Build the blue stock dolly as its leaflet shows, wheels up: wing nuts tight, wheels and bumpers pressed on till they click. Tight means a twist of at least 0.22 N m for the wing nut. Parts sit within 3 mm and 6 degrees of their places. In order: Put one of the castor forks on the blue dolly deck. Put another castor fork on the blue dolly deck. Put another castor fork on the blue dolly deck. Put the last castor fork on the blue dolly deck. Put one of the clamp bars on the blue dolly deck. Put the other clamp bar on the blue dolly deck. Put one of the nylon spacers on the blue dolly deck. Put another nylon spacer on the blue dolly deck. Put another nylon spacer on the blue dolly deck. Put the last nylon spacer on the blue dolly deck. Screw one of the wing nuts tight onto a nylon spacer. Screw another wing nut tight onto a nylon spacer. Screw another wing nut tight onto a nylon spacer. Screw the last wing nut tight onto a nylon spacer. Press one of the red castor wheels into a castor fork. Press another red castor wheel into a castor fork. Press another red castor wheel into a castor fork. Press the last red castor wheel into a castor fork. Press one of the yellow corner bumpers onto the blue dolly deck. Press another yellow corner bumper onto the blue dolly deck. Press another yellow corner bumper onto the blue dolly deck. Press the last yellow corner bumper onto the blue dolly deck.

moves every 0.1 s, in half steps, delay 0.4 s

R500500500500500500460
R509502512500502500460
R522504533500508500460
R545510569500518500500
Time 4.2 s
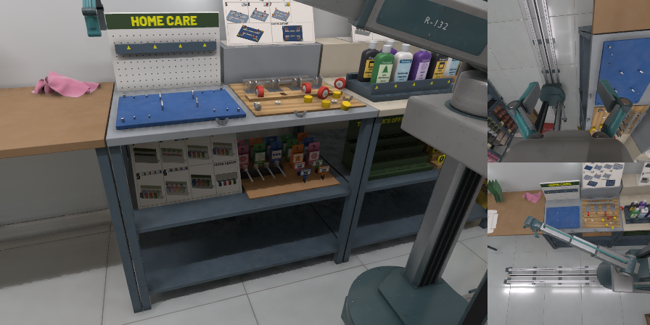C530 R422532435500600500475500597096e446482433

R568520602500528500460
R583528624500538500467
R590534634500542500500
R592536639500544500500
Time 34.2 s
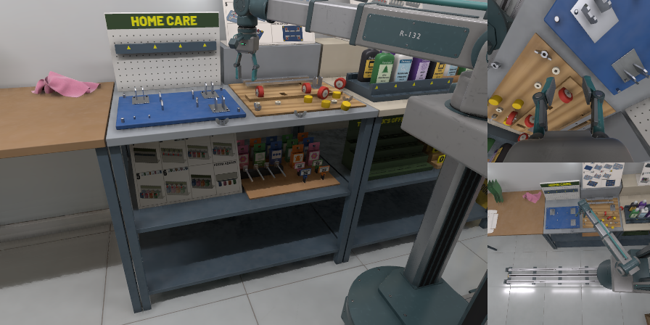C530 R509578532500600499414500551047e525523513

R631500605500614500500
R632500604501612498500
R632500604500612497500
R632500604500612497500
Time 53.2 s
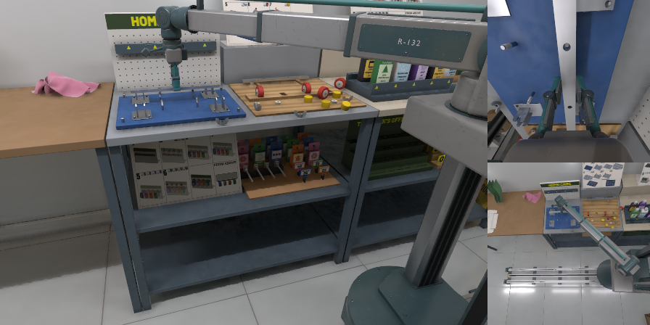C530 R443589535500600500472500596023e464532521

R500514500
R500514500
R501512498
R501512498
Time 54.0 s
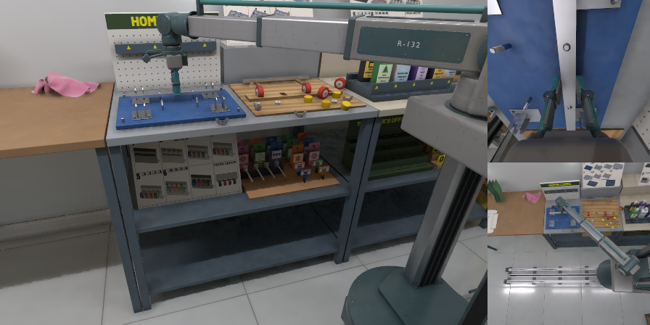C530 R443594535500600500472500596023e464536521

R500512500
R500514500
R500512500
R500508500
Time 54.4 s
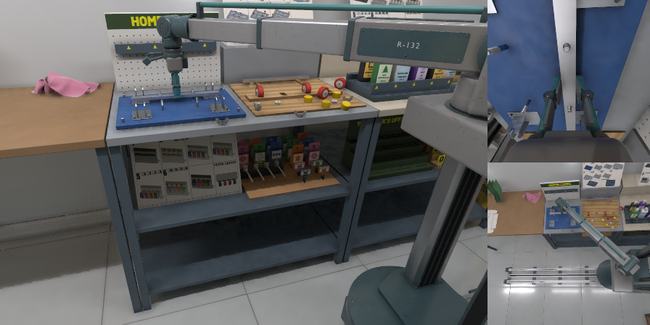C530 R443596535500600500472500596023e464538521

R500504500
hold
hold
R500500500
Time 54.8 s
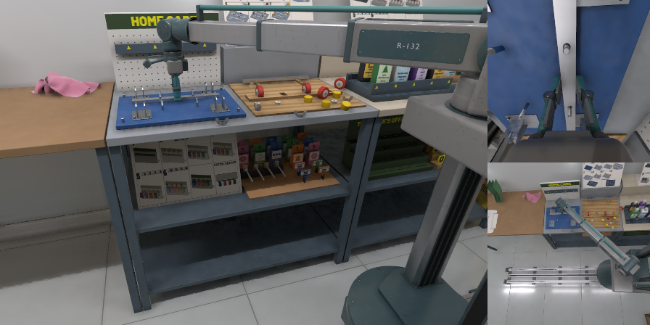C530 R443598535500600500472500596023e464541521

hold
hold
hold
R500498500
hold
hold
hold
R500500500500500500515
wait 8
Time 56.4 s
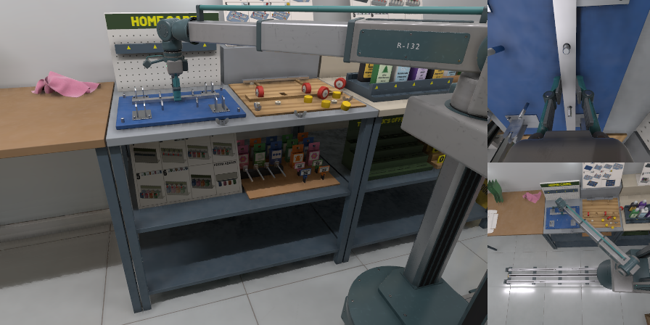C530 R443598535500600500472500596024e464541521

hold
R502476501
R508450506500500500505
R539424528
R572416554
R606432578500500500497
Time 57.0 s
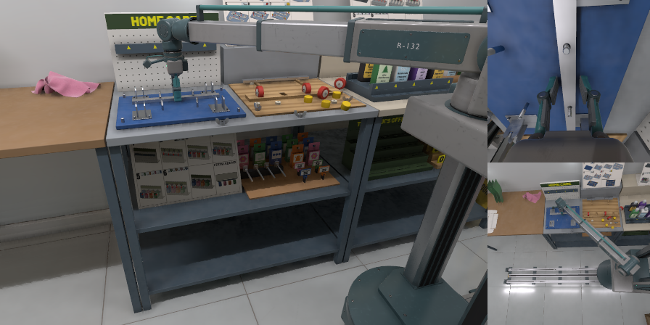C530 R443598535500600500472500596039e464541521

R627458594
R636482602
R639496604500502500500
R641500606
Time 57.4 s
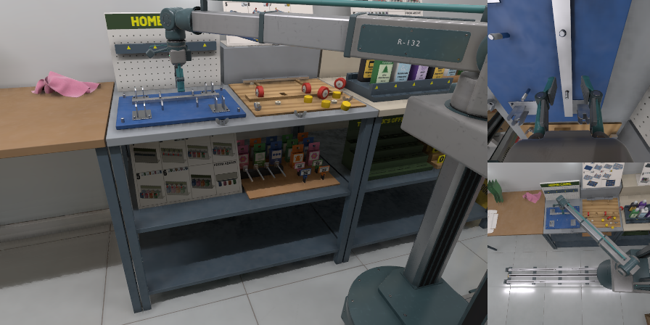C530 R448588539500600500472500596043e469532525

R641500606
R641500606
R641500606
R641500606
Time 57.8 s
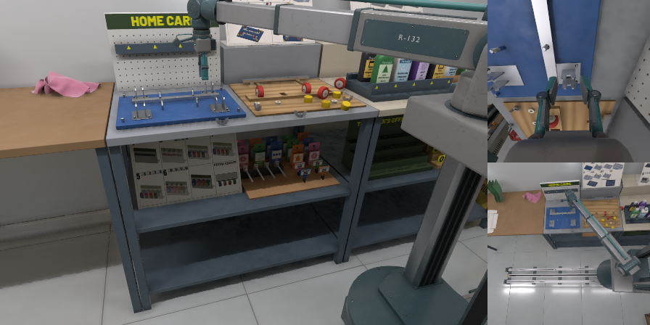C530 R469583555500600500472500596040e488527539

R641500606
R641500606
R641500606
R641502606
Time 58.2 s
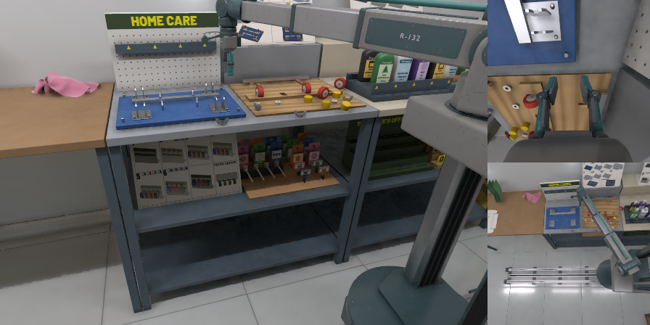C530 R493583573500600500472500596040e510527554

R638508603
R627526594
R609544581501502498500
R574554555
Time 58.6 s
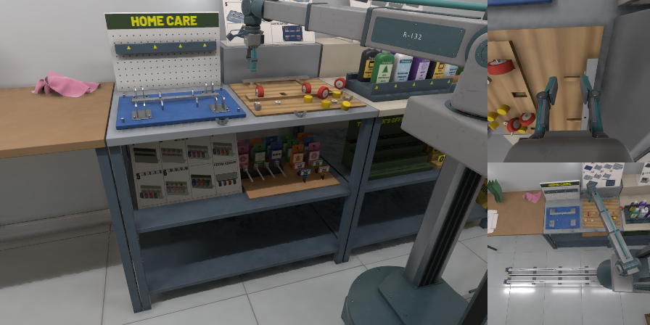C530 R516583590500600500472500596040e530527570

R541552529
R514538511
R505526504
hold
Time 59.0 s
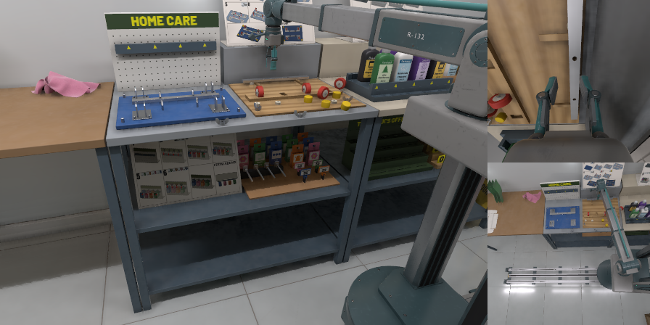C530 R538586607500600500473500596040e549530585

R500504500
hold
hold
R500510500
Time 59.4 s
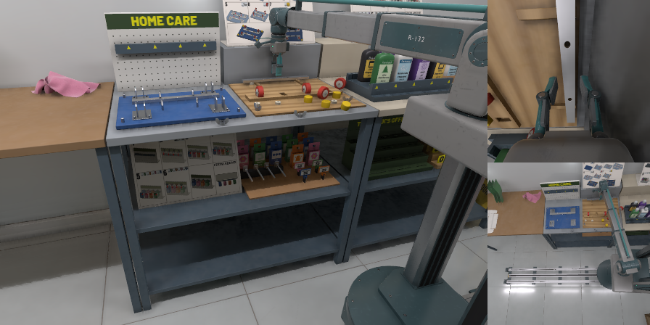C530 R543594610500600500473500596040e553536588

R500518500
R500524500
R500522500
R500518500
R500514500
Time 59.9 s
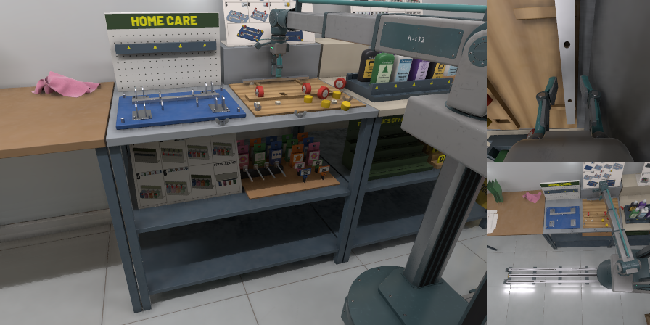C530 R543595610500600500473500596040e553537588

hold
hold
hold
R500500500500500500460
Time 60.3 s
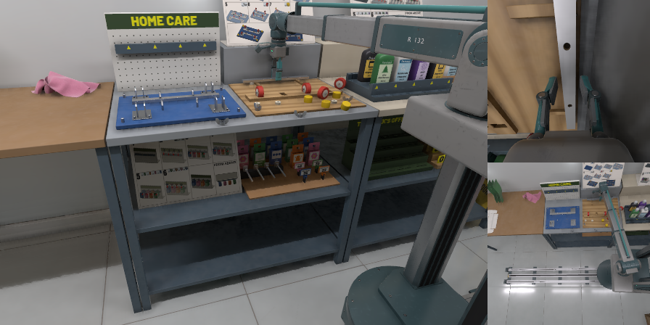C530 R543598610500600500473500596040e553540588

hold
hold
hold
hold
hold
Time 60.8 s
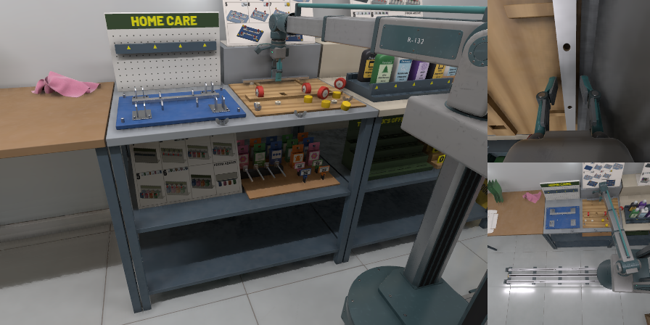C530 R543599610500600500473500596040e553541588

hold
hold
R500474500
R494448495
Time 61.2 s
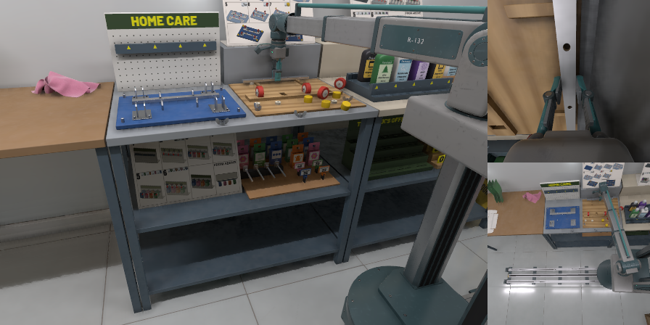C530 R543599610500600500473500596023e553541588

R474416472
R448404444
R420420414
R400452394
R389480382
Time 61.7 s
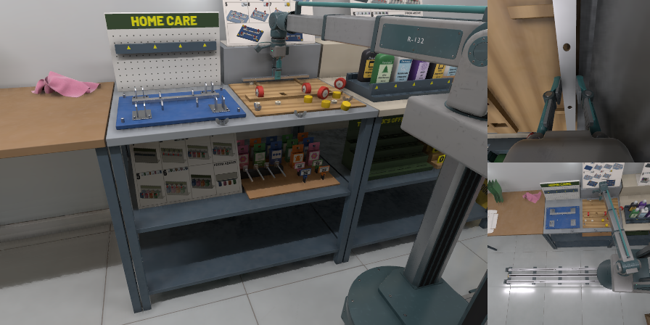C530 R542596610500600500473500596023e553538588

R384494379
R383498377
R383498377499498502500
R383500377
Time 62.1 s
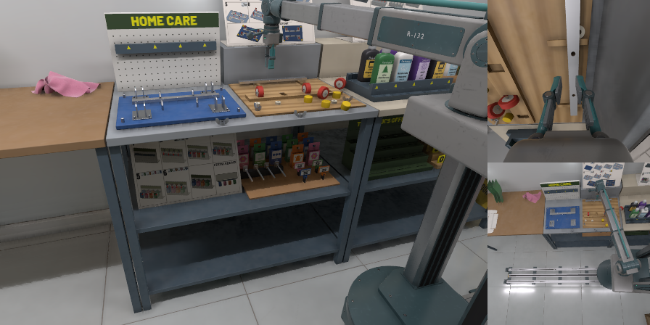C530 R531583598501600500473500596024e543527577

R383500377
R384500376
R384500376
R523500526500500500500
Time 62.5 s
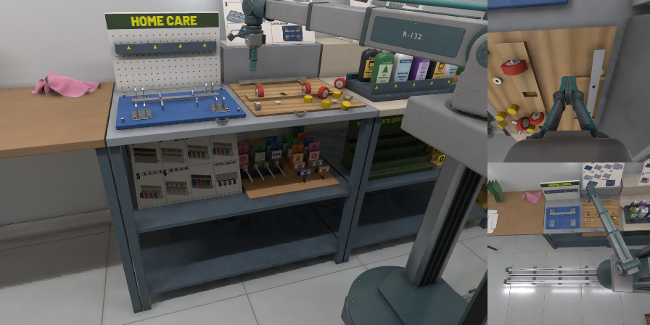C530 R512582578501600500473500596000e527526558

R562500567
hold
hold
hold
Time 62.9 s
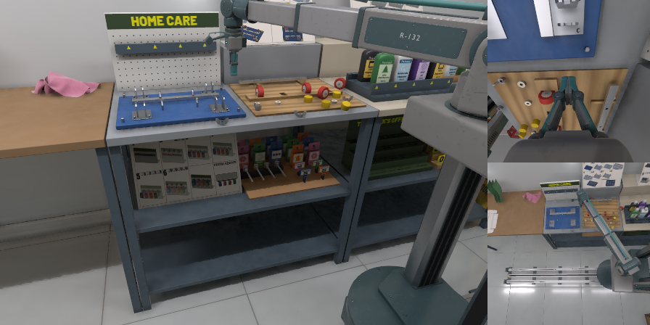C530 R493582557500600500472500596000e510526540

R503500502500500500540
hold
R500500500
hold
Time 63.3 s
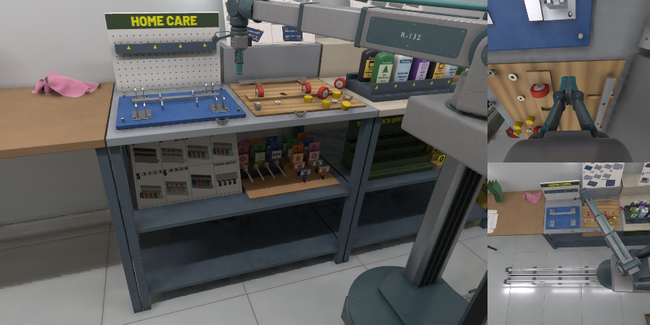C530 R500582565500600500472500596000e517526547

hold
hold
hold
hold
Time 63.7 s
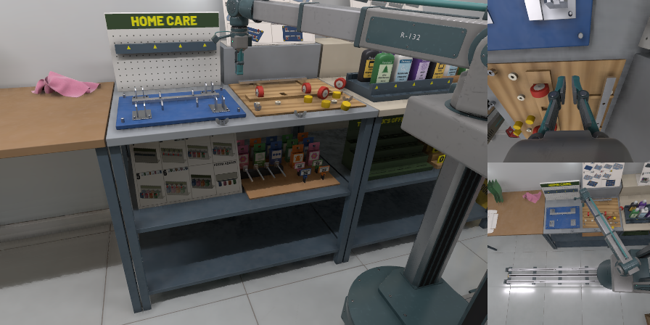C530 R500582566500600500472500596017e517526547

R510482510
R523466523
R555466556
R584480587
R609500611500502500500
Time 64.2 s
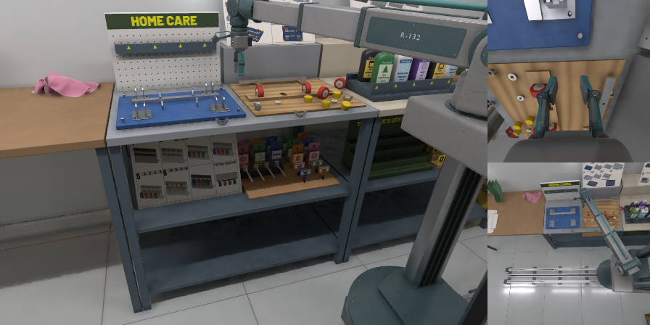C530 R500582566500600500472500596040e517526547

R617512620
R621522621
R618530618
R607546607
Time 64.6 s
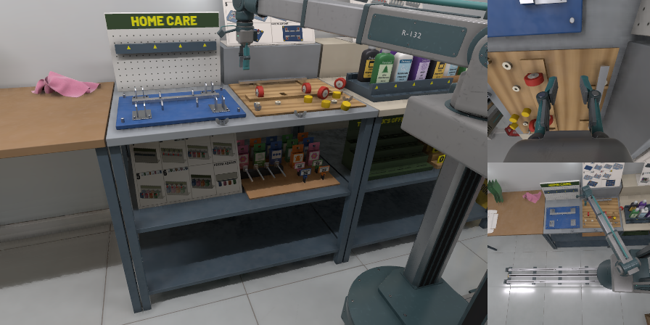C530 R508577573500600500472500596040e523522554

R588558589
R558562559
R531556532
R511538511
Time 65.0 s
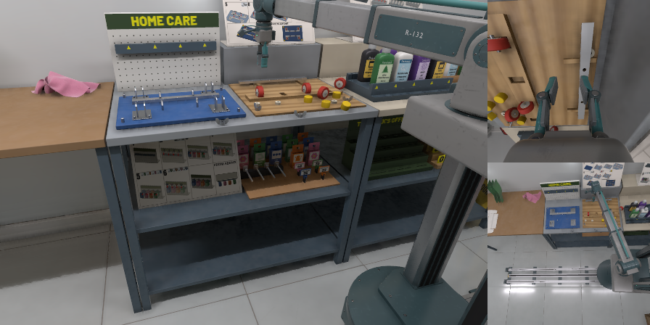C530 R527580593500600500473500596040e540525572

R503524502
hold
hold
hold
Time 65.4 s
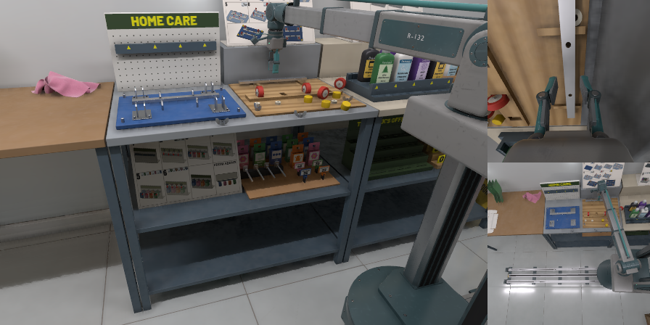C530 R539590605500600500473500596040e550533583

hold
R500512500
R501524498
R501532498
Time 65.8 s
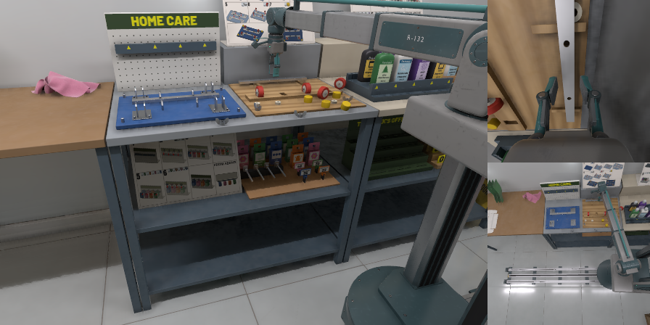C530 R539593606500600500473500596040e550536583

R500530500
R500522500
R500516500
hold
hold
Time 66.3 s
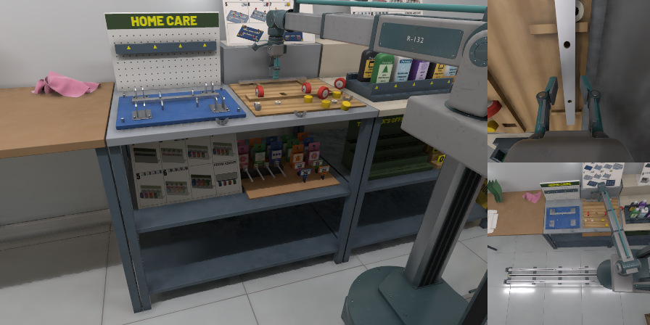C530 R539596605500600500473500596040e550538583

hold
R500500500500500500460
hold
hold
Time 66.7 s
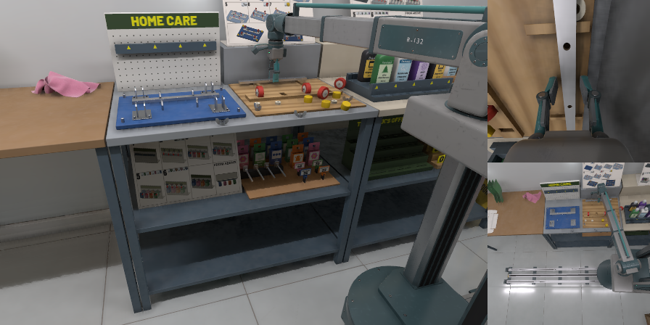C530 R539599605500600500473500596040e550541583

hold
hold
hold
hold
hold
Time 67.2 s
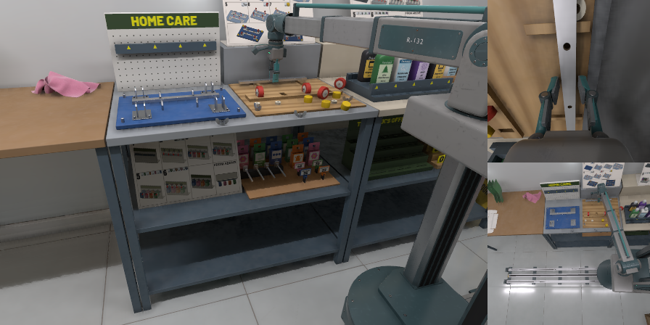C530 R539599605500600500473500596028e550541583

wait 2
R498472499
R492442494
R469412468
R440404437
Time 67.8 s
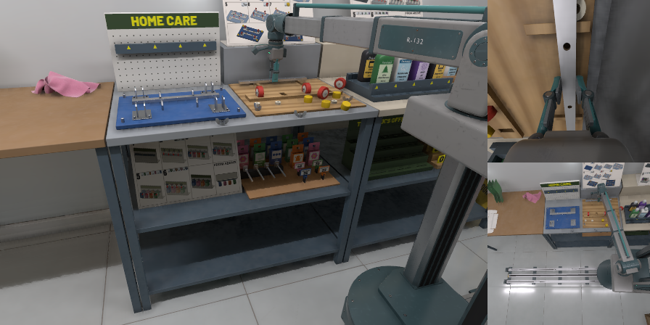C530 R539599605500600500473500596023e550541583

R410424407
R391452386
R381478376
R378492374
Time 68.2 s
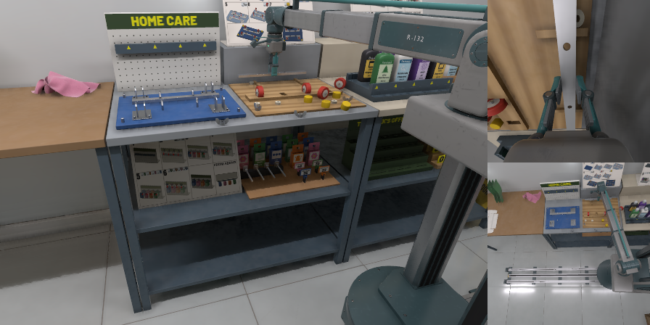C530 R537590603500600500473500596023e549535582

R376496372
R378498371
R378498371499498502500
R378498371
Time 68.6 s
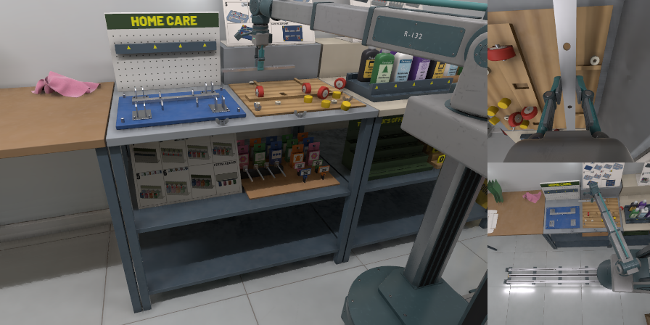C530 R519582584501600501473500596023e535526566

R376498372
R375498371
R375500371
R376500372
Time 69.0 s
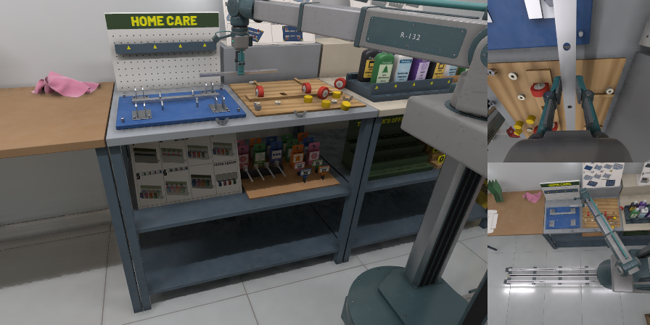C530 R498582563500600500473500596023e517526547

R378500371
R379500372
R384506379
R394514392500498500500
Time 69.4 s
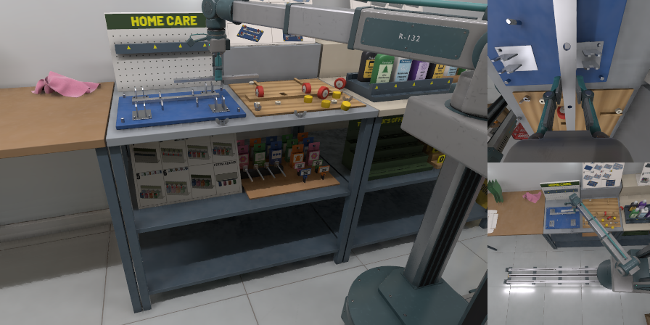C530 R478582541500600500473500596023e499526528

R423526419
R451532449
R479528476
R492518491
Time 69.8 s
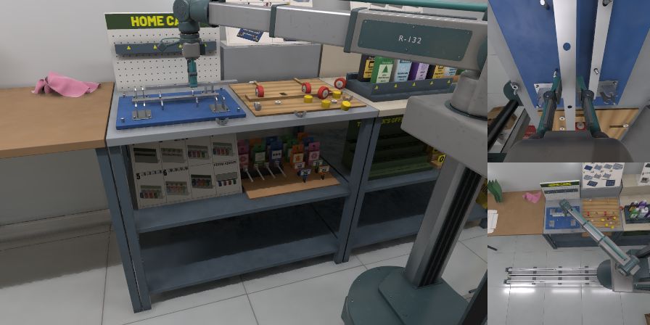C530 R458582520500600500473500596023e481526509

hold
R500502500
hold
hold
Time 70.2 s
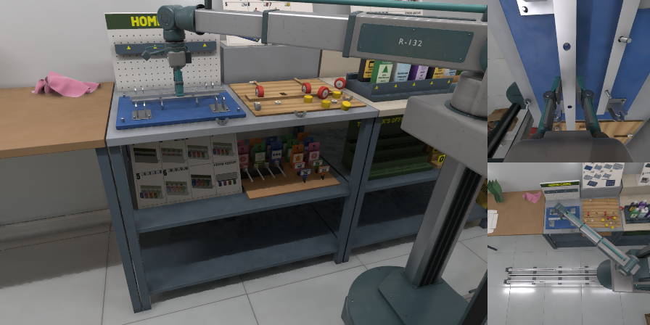C530 R450587512500600500472500596023e472530500

hold
R500500500
R503506500
R503510500
R503512500
R502512501
R500514500
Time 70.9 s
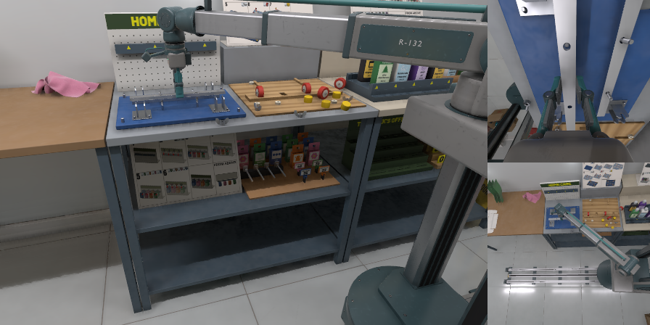C530 R450588512500600500472500596023e471531500

R500514500
R500514500
R500514500
R500512500
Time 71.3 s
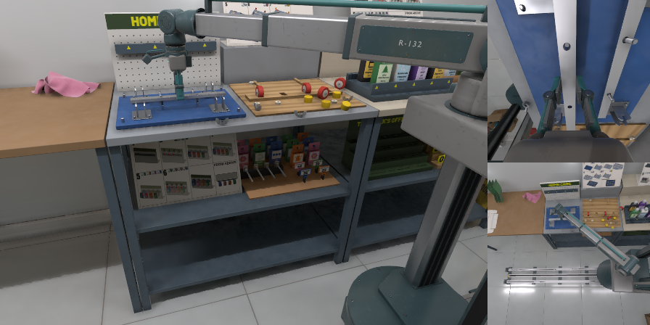C530 R450590512500600500472500596023e472533500

R500512500
R500512500
R500512500
R500514500
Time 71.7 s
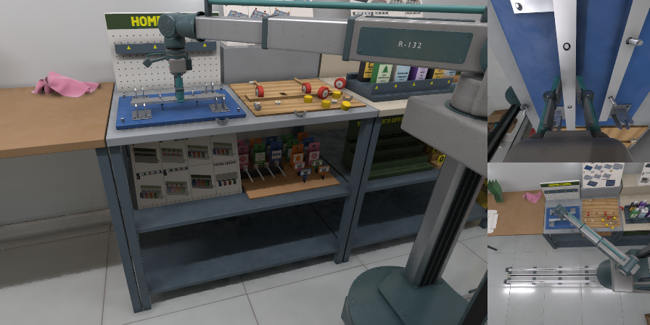C530 R450593512500600500472500596023e472535500

R500514500
R500514500
R500512500
R500512500
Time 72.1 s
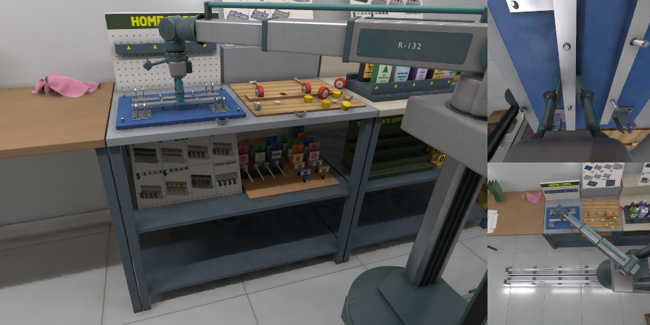C530 R450595512500600500472500596023e472537500

R500510500
hold
hold
R500504500500498500515
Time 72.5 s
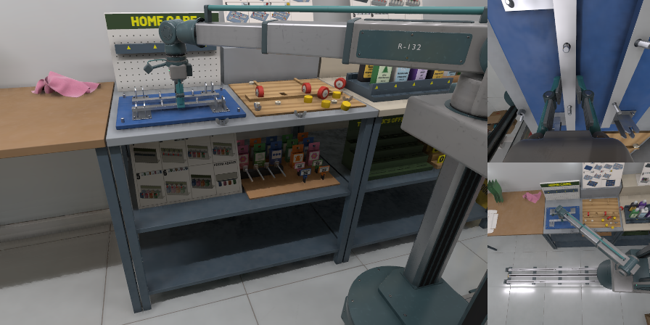C530 R450597512500600500472500596023e472540500

hold
hold
hold
hold
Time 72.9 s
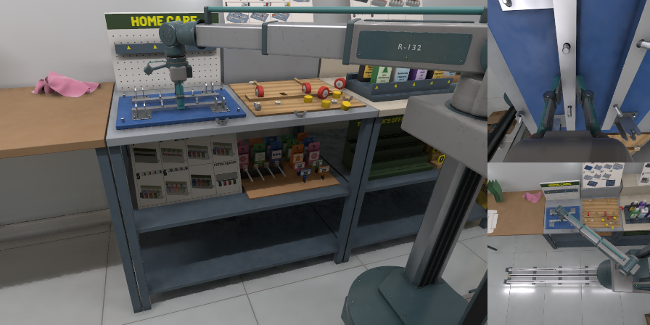C530 R450598512500600500472500596023e472541500

hold
R503474500500506500500
R513448503500516500500
R553426514500540500500
R597424525500564500500
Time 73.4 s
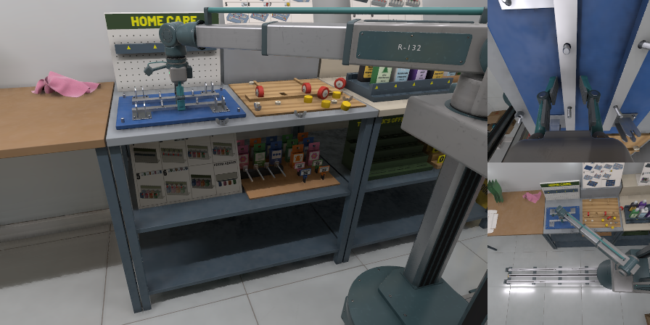C530 R450599512500600500471500596039e472541500

R637442536500582500500
R659466541500588500500
R667486543500590500500
R672496543500592500500
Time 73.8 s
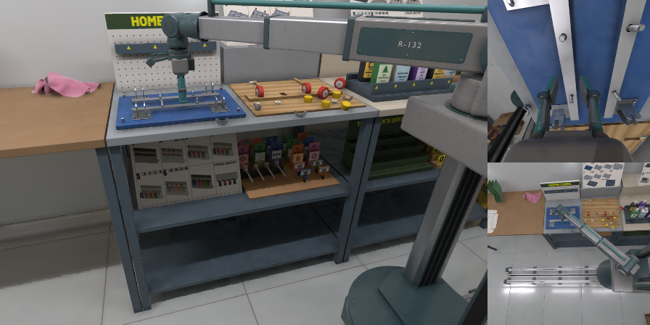C530 R454591513500600500484500599039e474535500

R672502543500592500500
R670506542500590500500
R659516541500584500500
R640528536498576499500
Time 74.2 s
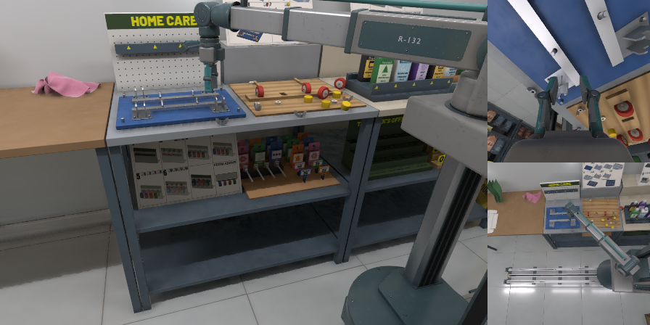C530 R480585520500600500534500594038e497529505

R598540524500556497500
R556544513500534497500
R523534506
R508522503
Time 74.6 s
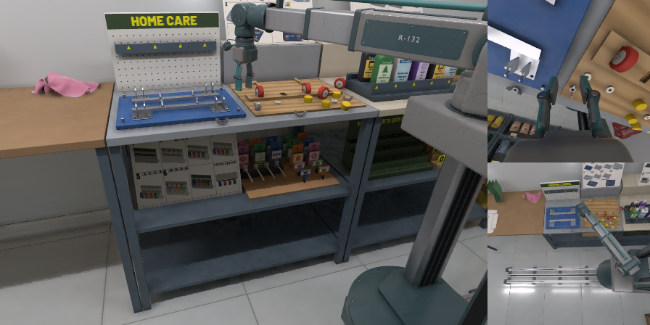C530 R508586527499600500575501566039e524529510

R502510501
R500504500
hold
hold
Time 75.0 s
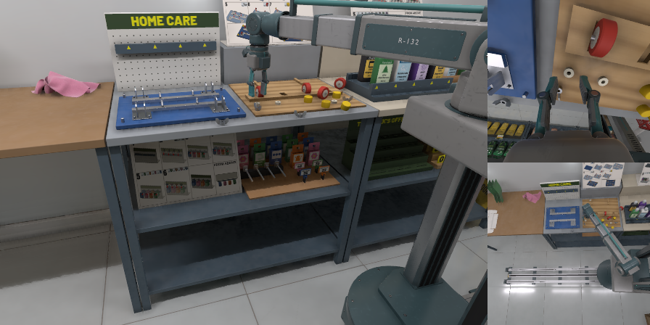C530 R517593530500600500587500549039e535535512

R499516502
R497532500
R497542500
R497540500
R500530500
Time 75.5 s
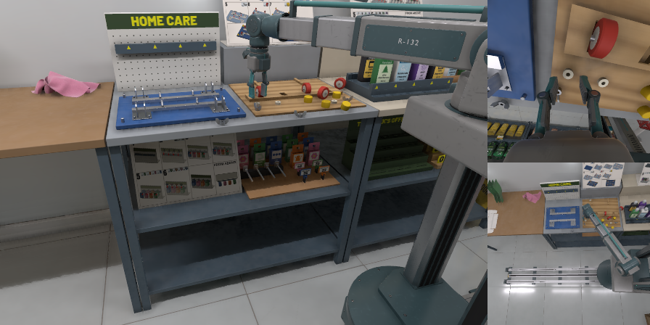C530 R518593530500600500587500549039e535536512

R500518500
hold
hold
hold
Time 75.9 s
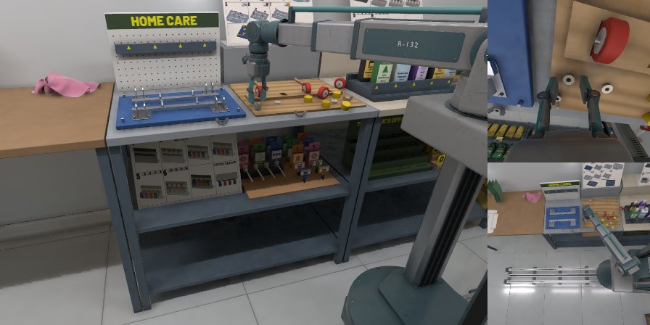C530 R517599530500600500587500549038e535541512

R500500500502500501461
hold
hold
hold
